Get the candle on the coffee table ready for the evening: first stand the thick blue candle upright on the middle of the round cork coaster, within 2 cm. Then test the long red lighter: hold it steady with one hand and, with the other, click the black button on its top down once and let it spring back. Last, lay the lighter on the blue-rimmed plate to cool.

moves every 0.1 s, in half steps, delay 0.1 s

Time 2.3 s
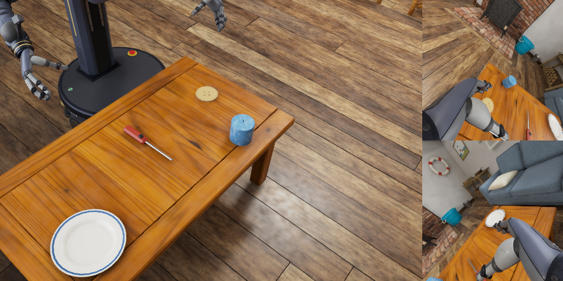C548 R387709502590539481474512404096t515488623i521606624m504606625r487607622l472604602e311699604 L509710599467540414409463518096t515512623i521394624m504394625r487393622l472396602e458730693

hold
R500506500 L500506500
R500520500e500518500 L500520500e497518501
R500534500e500536500 L500534500e500536500
R500542500e500544500 L500542500e500544500
R500536500e500542500 L500536500e503542499
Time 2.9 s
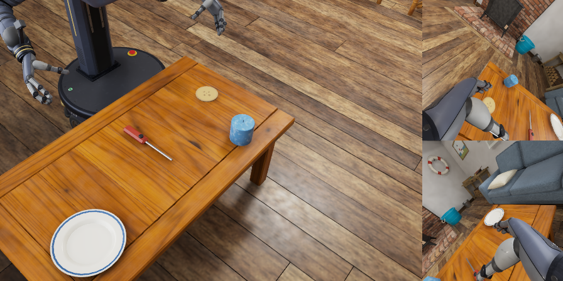C548 R387716502590539481474512404096t515488623i521606624m504606625r487607622l472604602e312705605 L509717599467540414409463518096t515512623i521394624m504394625r487393622l472396602e457736693

R500524500e498530499 L500524500e505530499
hold
L500502500
hold
hold
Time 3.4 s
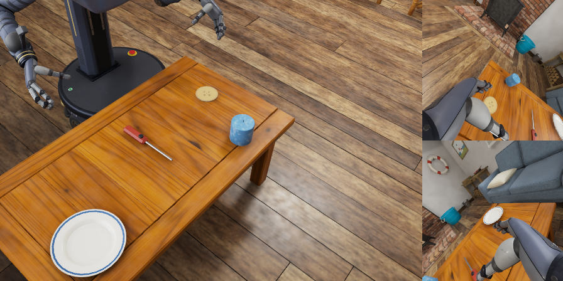C548 R387719502590539481474512404096t515488623i521606624m504606625r487607622l472604602e311709604 L509720599467540414409463518096t515512623i521394624m504394625r487393622l472396602e458740693

hold
L512488472500498496500
L527478442501496491500
L538478420500494488500
L542482409501492487500
L543492404501492487500
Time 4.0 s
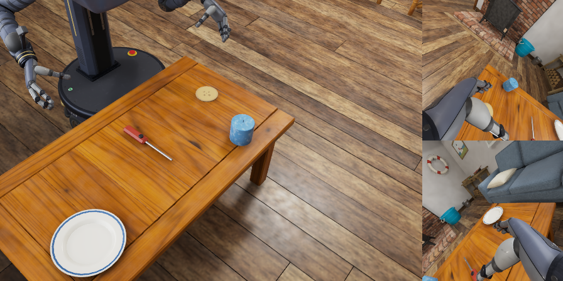C548 R387719502590539481474512404096t515488623i521606624m504606625r487607622l472604602e311709604 L516716585473542413406469514096t515512623i521394624m504394625r487393622l472396602e468742677

L544504403499492486500e541494431
L543518404500492484500e539490449
R500500500 L542530406500492484500e539488458
L540542410499494486500e533486464
L539550414500494488500e533484468
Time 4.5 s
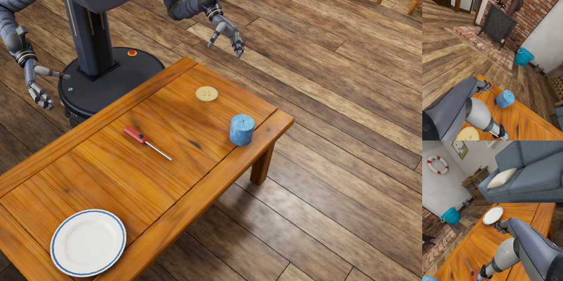C548 R387719502590539481474512404096t515488623i521606624m504606625r487607622l472604602e311709604 L527720559485546412402483508096t515512623i521394624m504394625r487393622l472396602e479739662

L538558420500492488500e533484468
L536566424500492488500e526486464
L534572427500494488500e525484461
L532576431500494488500e524480459
L529574438501494491500e508486451
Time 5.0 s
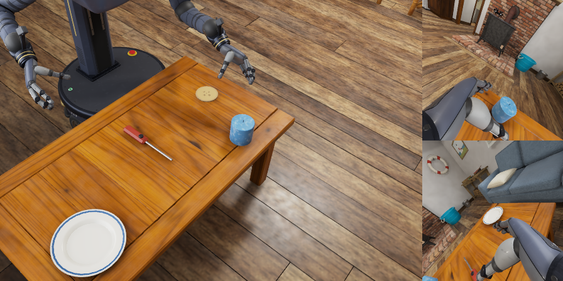C548 R387719502590539481474512404096t515488623i521606624m504606625r487607622l472604602e311709604 L538737537495547412400494503096t515512623i521394624m504394625r487393622l472396602e487734652

L526566448500496493500e489492444
L517552459500496493500e483496450
L512540472
L505522487
L502508497500498500500
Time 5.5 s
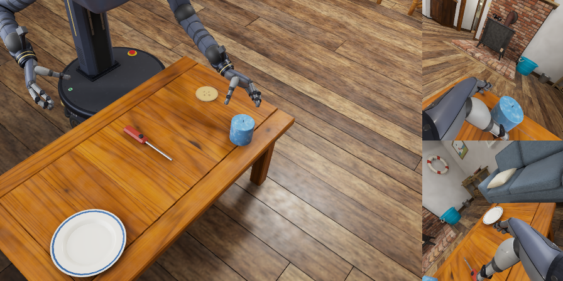C548 R387719502590539481474512404096t515488623i521606624m504606625r487607622l472604602e311709604 L543752525500547412400500500096t515512623i521394624m504394625r487393622l472396602e485732641

hold
hold
L500512481t500499500i500501500r500501500
L501524459r500502500l500501501
L499530446t500493502i500503501m500503500e490476438
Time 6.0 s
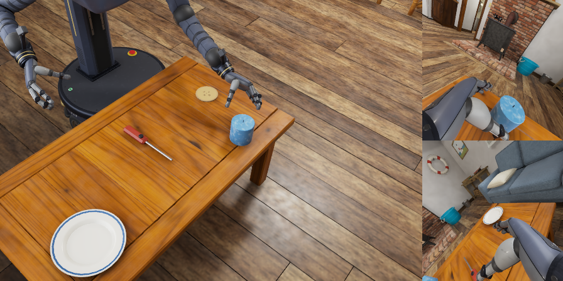C548 R387719502590539481474512404096t515488623i521606624m504606625r487607622l472604602e311709604 L543754522500547412400500499096t515511623i521395624m504394625r487394622l472396602e484731635

L499532446t500499500i500501500m500502500e498468436
L499530451e503462439
L499526458t500495500i500506500m500504500r500504500l500501501e501462443
L500518468t500493501i500507501m500505500r500505500l500502501e498468452
L501514479t500492501i500507501m500505500r500505500l500503501e498474464
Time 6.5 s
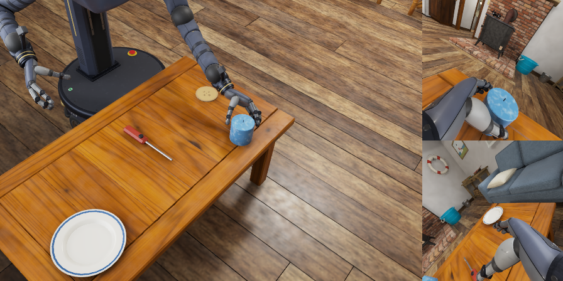C548 R387719502590539481474512404096t515488623i521606624m504606625r487607622l472604602e311709604 L543762509500547412400500500092t515506624i521401625m504398625r488397622l472397603e483721619

L500508488t500494500i500506500m500505500r500505500l500504502e500484481
Lt499500500m500505500r500505500l500505502e501494494
Lt500501500i500499500m500505500r500505500l500505502
Lm500505500r500505500l500505502
Lm500501500r500505500l500506501
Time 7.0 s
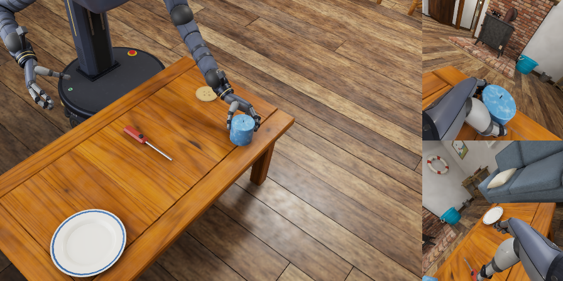C548 R387719502590539481474512404096t515488623i521606624m504606625r487607622l472604602e311709604 L543763506500547412400500499084t515504624i521405625m504405625r488405622l473409609e483719617

Lt500483502i500510501m500504500r500505500l499499500
Lt501466500i500519500m500508500
Lt502454495i499525499m500513499r500506500
Lt502455495i499523499r500507500
Lm500513499
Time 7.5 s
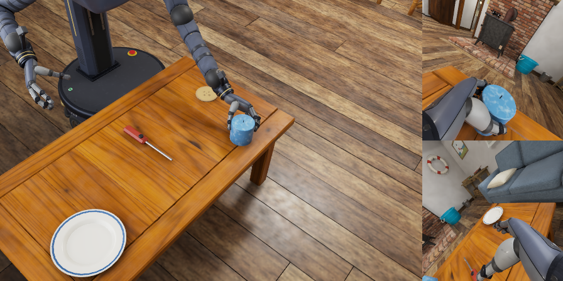C548 R387719502590539481474512404096t515488623i521606624m504606625r487607622l472604602e311709604 L543763506500547412400500500079t515501625i521408625m504406625r487408621l472409609e483719617

L501494503
L501468505r501508500e516512528
L499440509498502499500e535514546
L483430529498506499500e547520574
L467440555500508500500e542530597
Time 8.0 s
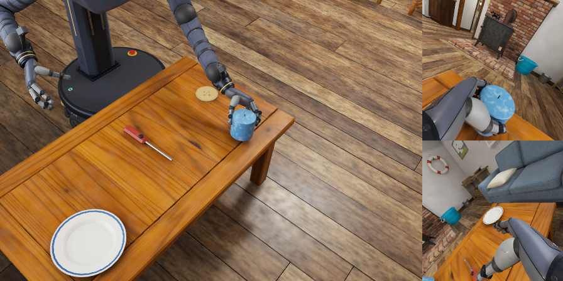C548 R387719502590539481474512404096t515488623i521606624m504606625r487607622l472604602e311709604 L542753510500547412400500500078t515500625i521407625m503406625r487409621l472409609e490723627

L456458574500510500500e527534607
L449476586500512500500e512536609
L447488594499512502500
L450492596497510501500
L453492595498510499500
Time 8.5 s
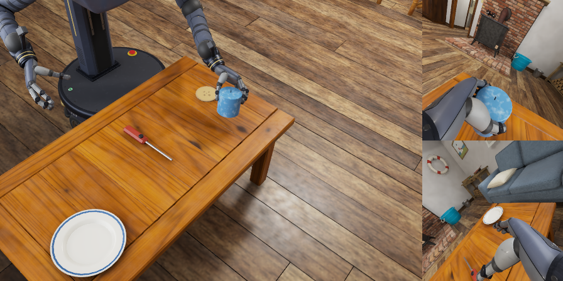C548 R387719502590539481474512404096t515488623i521606624m504606625r487607622l472604602e311709604 L528747534492547412400500509077t515499625i520408625m503406625r487408621l472409609e492732657

L451494594498510499500
L451496594498510499500e497496607
L451496594500512500500
L455508587500510500500
L463526574498508499500
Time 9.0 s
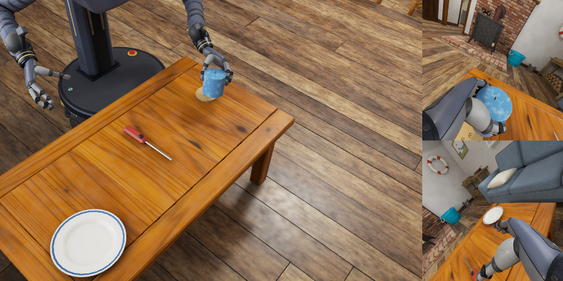C548 R387719502590539481474512404096t515488623i521606624m504606625r487607622l472604602e311709604 L514748559483548414402500519077t515499625i520408625m503406625r487408621l472409609e490731685

L475536550498506499500
L488538523t501459495m501513499r500508500
L498530508500502500500
hold
L502500501
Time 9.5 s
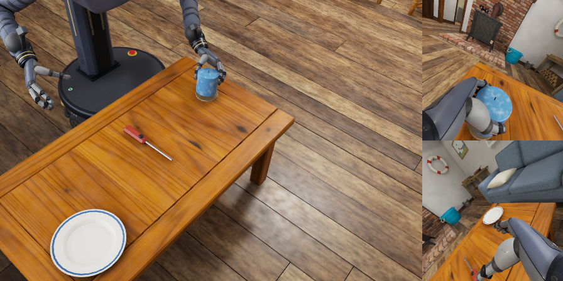C548 R387719502590539481474512404096t515488623i521606624m504606625r487607622l472604602e311709604 L511757566481547414402500522077t515499624i520409625m503406625r487408621l472409609e485732692

hold
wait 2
L502506504
L504514505e501500503
L503516502e499500502
L503512502e497502498
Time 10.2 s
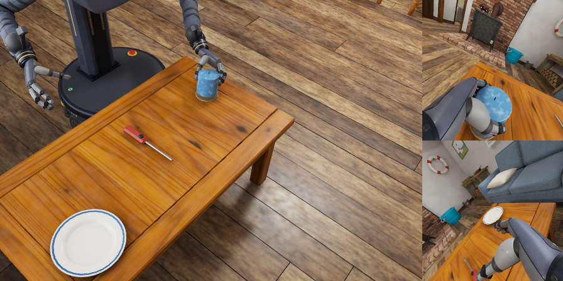C548 R387719502590539481474512404096t515488623i521606624m504606625r487607622l472604602e311709604 L512758566481547414402500522077t515499624i521409625m503406625r487408621l472409609e485732692

Le496502500
L501510503
hold
hold
Lt498466498i499518500m501510500r500507501
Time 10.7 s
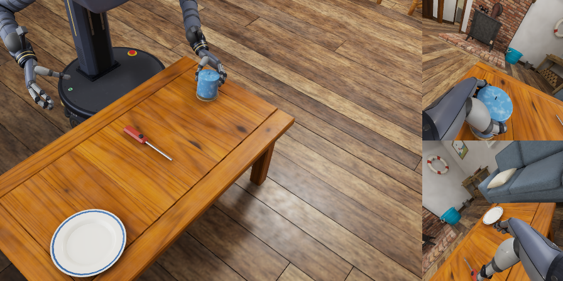C548 R387719502590539481474512404096t515488623i521606624m504606625r487607622l472604602e311709604 L512759566481547414402501522077t517500625i521409625m504406625r487409621l472409609e484732692

L501512503499500502500t499487501i500507501m500504500r500503500
Lt500501500i500499500m500499500r500499500
L502506508t500502500i500498500m500498500r500498500l500498499
L505486526t499502500i499497500m500497500r500497500l500497499
L508460545t500502500i499496500m500496500r500496500l500495498
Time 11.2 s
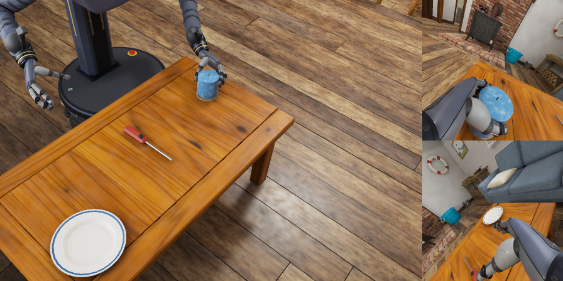C548 R387719502590539481474512404096t515488623i521606624m504606625r487607622l472604602e311709604 L512759567481547414402500522083t516503624i522406625m504405625r487407621l472409609e484731694

L513444561t500509499i500488499m500490500r500487500l499488495e531452562
L515436565t499509498m500490500r500489500l500489495e535440570
L512444558t499506499m500493500r500493500e527442560
L508456545i500499500r500497500l500496498
L505476524
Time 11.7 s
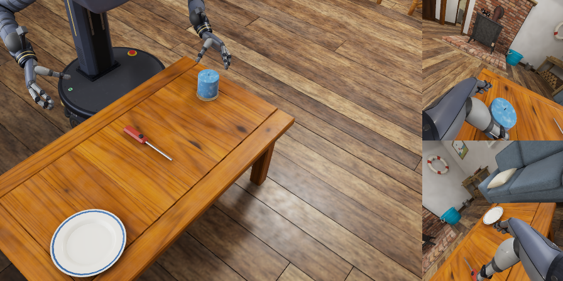C548 R387719502590539481474512404096t515488623i521606624m504606625r487607622l472604602e311709604 L515744583481547414402500522096t515513623i521395624m504394625r487394621l472397603e491717710

Lr500499500
hold
L500500500
hold
Ri499500500m500493500r500499500
Ri497500500m500467494r500480501l501492504
Ri495500500m501444473r501448487l503463506
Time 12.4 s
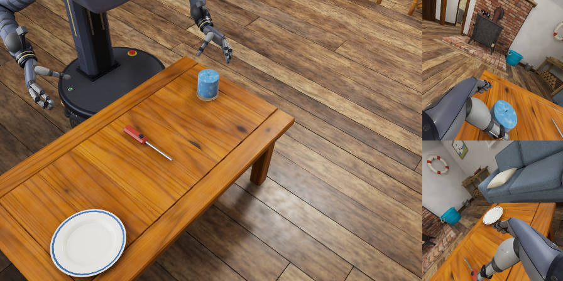C548 R387719502590539481474512404096t515488623i521606624m504602625r487606622l472604602e311709604 L516742585481547414402500522096t515513623i522394624m504393625r487393621l472396602e492716711

Ri495500500m502449457r502437457l507439486
Rm501472460r502458447l506446460
Rm501492478r502486460l505473455
Rm501498492r501499487l501496473
Rm500499495r500500498l500500491
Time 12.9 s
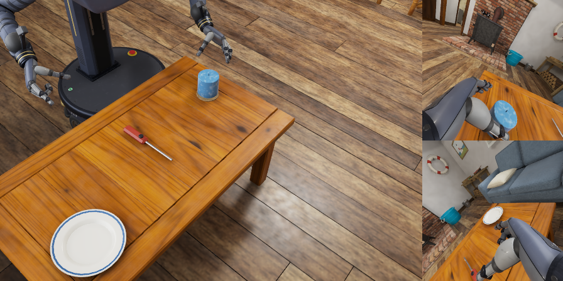C548 R387719502590539481474512404072t515488623i515605624m506544579r490540569l479538567e311709604 L516743585481547414402500522096t515513623i522394624m504393625r487393621l472396602e492716711

Rm500500496r500500498
Rl500500498 Lt514492502i500495498m500498500
Lt543466499i501486494m500487498r500494498l499498499
Rr500500498l500500498 Lt559435483i504473483m500477494r498485494l497496498
Rr500500499l500500498 Lt543414462i505469476m501465485r496469483l493489492
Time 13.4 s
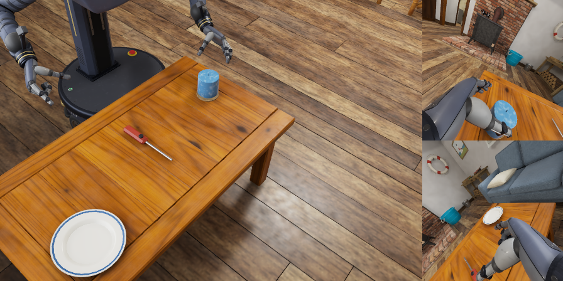C548 R387719502590539481474512404072t515488623i515605624m506544575r490540567l479539561e311709604 L516743585481547414402500522094t545495625i522385620m504385624r487390620l471395602e492716711

Lt499414453i504478481m501471483r496475485l490483485
Lm500483488r497480484l492487488
Lt480475486i500496496m500493493r499491491
Lt493496499i497507508m500503503r499496495l498498497
Lt496512508i491535525m499534517r500518513l499504504
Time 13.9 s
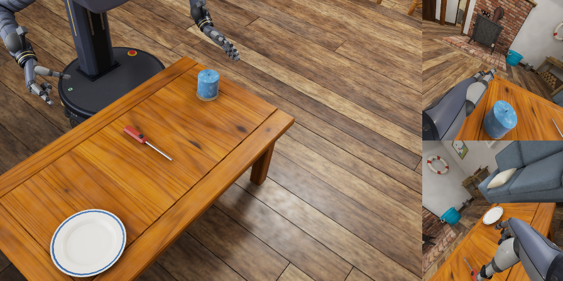C548 R387719502590539481474512404072t515488623i515605624m506544575r490540566l478539560e311709604 L516742585481547414402500522029t560398576i526357598m504352606r483357600l461379588e492716711

Lt490526513i490568530m500585507r503565520l504538517
Lt479539509i494579518m502594472r507596489l513573501
Lt468545497i499560503m502563453r507579454l516573469
Lt476533493m502523464r505538452l508543456
Lt484519494l504511472
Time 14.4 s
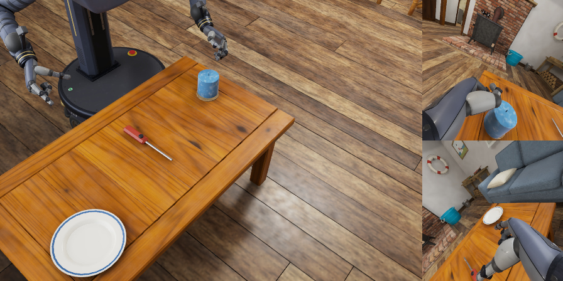C548 R387719502590539481474512404072t515488623i515605624m506544575r490540566l478539560e311709604 L516743585481547414402500522000t532443586i517445626m506454584r490458582l473459579e492716711

Lt494505497i501505499m500502494r500501493l503500492
R502502501t500502501i500498501 Lt497503498i500503499r500500495l501499496
R522516502500502507500 L500492488501502491500
R547532502502504515500i500495502 L501482475502506480500
R570546504506508522500t500504501i500498501e575586484 L501476463505510473500t499500500
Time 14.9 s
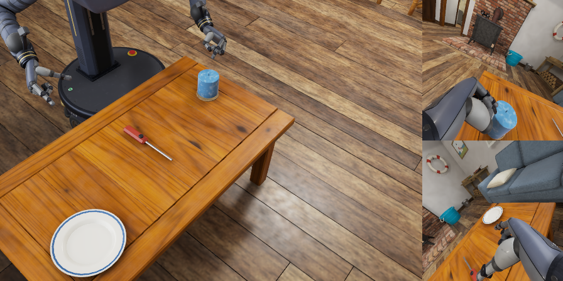C548 R391722502588542480473512404070t515489623i515604624m506544575r490540566l478539560e317716604 L516741583482548414403505523000t522456580i517454624m506457575r490460566l477461560e493718709

R580554506506510525500t500516503i500487503m500500498r500500498l501501498e569576469 L501472459506512466500
R586556504505510526500t500506501i500496501m500499500r499500500l501500500e556560452 L500470456504512465500
R586558504504508528500t500505500i500496500m500499500r500500501e550550439 L499470455504512465500
R586558504504508528500t500499500r500500501e551544430 L499472455504512465500
R584558503504510528500t500511502i500491501m500500497r500500497l500501498e570548437 L500472456504512465500
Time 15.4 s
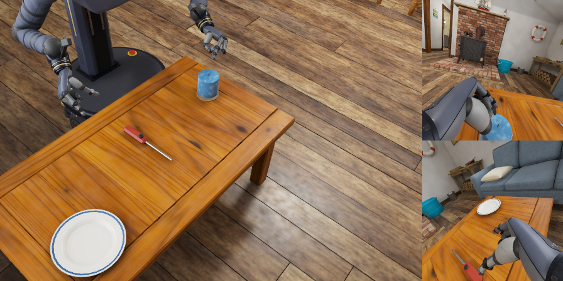C548 R413738503574563476463509408053t515499626i515592627m506543574r490540566l479539560e334733590 L516734572489557418412533534000t521456580i517454624m506457575r490460566l477461560e499719699

R586558504504510528500t500498499i500505498m500501500r500500499l500501500e581544438 L500472461505510468500
R587558505507508527500t500504498i500502497r500500501e583536438 L500474465504510470500
R581554504505508526500r500500502l500500501e582528444 L499480469503508476500
R574548504505508524500t500505498m500500501e572518445 L500486477503506483500
R558538504503506518500i500495499e559512456 L500490488501504491500
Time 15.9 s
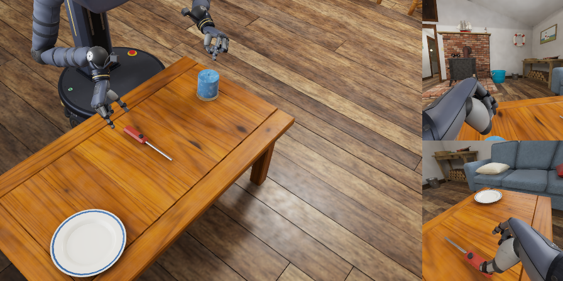C548 R435754504554580474453503412047t515504625i515589626m506544574r490540566l479539559e356742574 L516728562498561421428554543000t521456580i517454624m506457575r490460566l477461560e504719690

R543528502504504514500t500505500e543506467
R524516503t500508500i500492500r500500499e525502478
R509504501501500503500t500502500i500498500r500501500 L500500500500500500500
Rr500501500
Rr500500501
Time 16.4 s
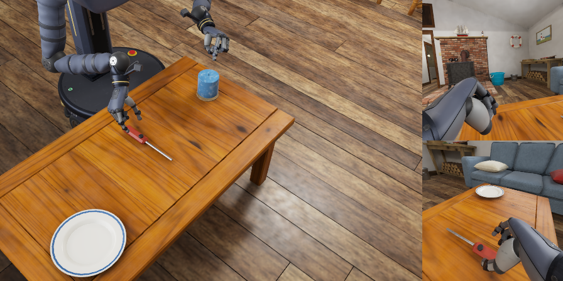C548 R443760504546585474450500413037t515511624i515583625m506544574r490540566l479539559e362743569 L516727561499562421430556544000t521456580i517454624m506457575r490460566l477461560e505718690

R500502500t500501500i500499500
R504518498t500504500i500495500r500499500
R509540493t500502500i500498500
R511548493t500507500i500493500m500500499r500500499
R511546493t500501500i500498500m501500500
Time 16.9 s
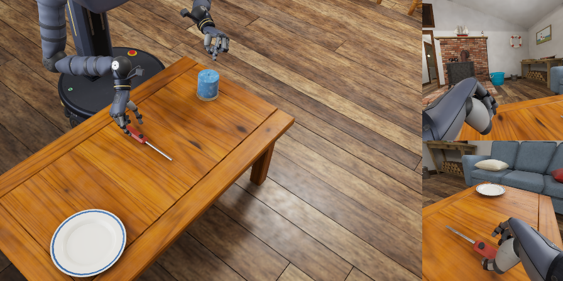C548 R445767503546585474450500413034t515513624i515580625m506544574r490540566l479539559e363743570 L516727561499562421430556544000t521456580i517454624m506457575r490460566l477461560e505718690

R510538494t500504500i500495500m501500500
R506528497t500503500i500495500m500500501
R503514499t500504500m499500500
Rt500504500i500495500
R500500500t500504500i500495500
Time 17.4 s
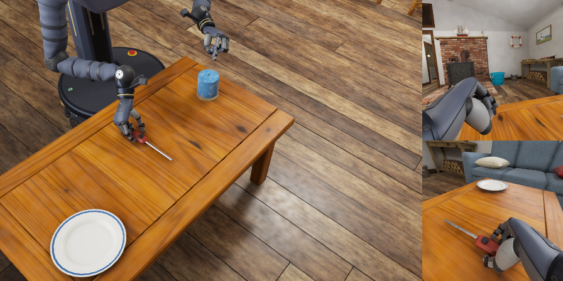C548 R446773502546585474450500413024t515519624i516572625m506544574r490540566l479539559e364743571 L516727561499562421430556544000t521456580i517454624m506457575r490460566l477461560e505718690

Rt500504500
Rt500504500i500495500
Rt500504500i500495500
Rt500504500i500495500
Rt500506499i500493498
Rt502521494i503479492m500500498r500500498l500500498
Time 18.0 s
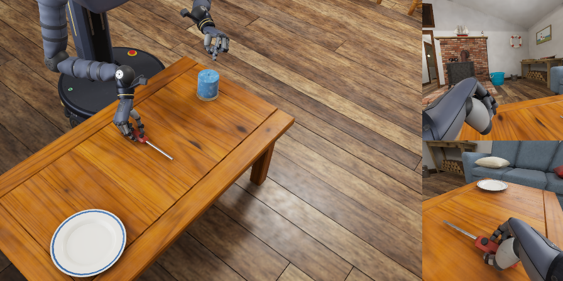C548 R446773502546585474450500413018t515523624i515568626m506543574r490540566l479539559e364743571 L516727561499562421430556544000t521456580i517454624m506457575r490460566l477461560e505718690

Rt503535487i505466485m500500497r500500497
R500498500t504539484i507464482m500500497r500500497l501500497 L498500499
R501476498500496500500t504539484i506463482m500500497r500500497e495498485 L487498483500506496500
R505448496500490500500m500500497r500500497l501501498e494496475 L471494462500514493500
R511432493500482500500t506538484m500500497r500500497l501501498e494492466 L456490444499518490500
